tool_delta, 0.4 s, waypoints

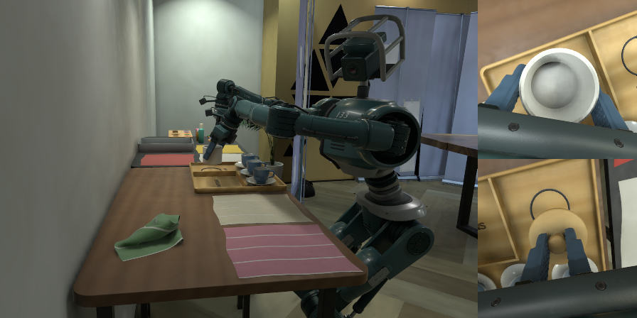R -89 231 1542, -18 98 -3, -19 -1 98, 20. L -93 267 1325, -46 87 19, 39 1 92, 71. Base. Camera 1185, 0 21 98, 100 -2 0

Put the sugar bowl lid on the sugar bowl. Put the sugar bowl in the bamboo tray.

R500500500500500500480 L500500499500500500490 B491435496
